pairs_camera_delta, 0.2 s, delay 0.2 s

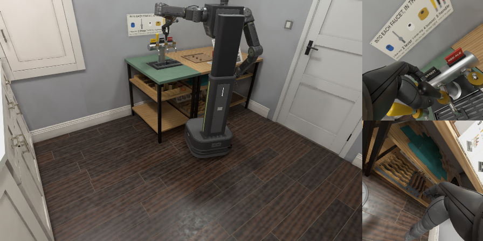R 557 -383 2208, 15 84 52, -40 -43 81, 81, tips 13 -10 103, 18 89 104, 3 90 105, -11 90 102, -24 88 86. L -152 -886 2141, -5 83 55, 68 43 -59, 37, tips 13 -15 105, 20 -64 106, 6 -65 105, -8 -34 56, -17 -32 50. Base. Camera 1515, 5 -84 -55

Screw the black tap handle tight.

R: position x=+0 y=+0 z=+1 thumb thumb_x=+0 thumb_y=+0 thumb_z=+0 index index_x=+0 index_y=+0 index_z=+0 middle middle_x=+0 middle_y=+0 middle_z=+0 ring ring_x=+0 ring_y=+0 ring_z=+0 little little_x=+0 little_y=+0 little_z=+0 | L: position x=+1 y=+0 z=+0 rotation rx=-0.1 ry=+0.0 rz=+0.1 grip=-14 thumb thumb_x=+0 thumb_y=-7 thumb_z=+0 index index_x=+0 index_y=+9 index_z=+0 middle middle_x=+0 middle_y=+7 middle_z=+0 little little_x=+0 little_y=+0 little_z=+0 | base forward=+0 left=+0 turn_left=+0.0
